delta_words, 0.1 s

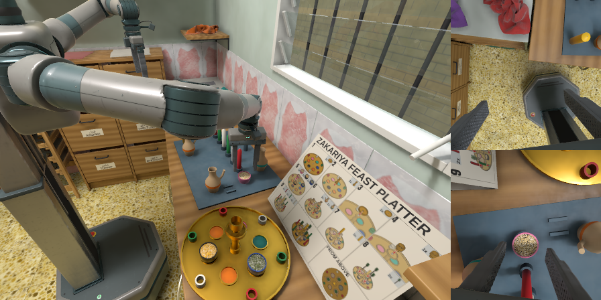R 75 552 674, 0 100 0, -100 0 -10, 67. L -400 308 1082, 0 100 0, 51 0 -86, 128. Base. Camera 633, 0 57 82, 100 0 0

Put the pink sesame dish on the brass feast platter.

R down 23 L tipaway 0 B500500500
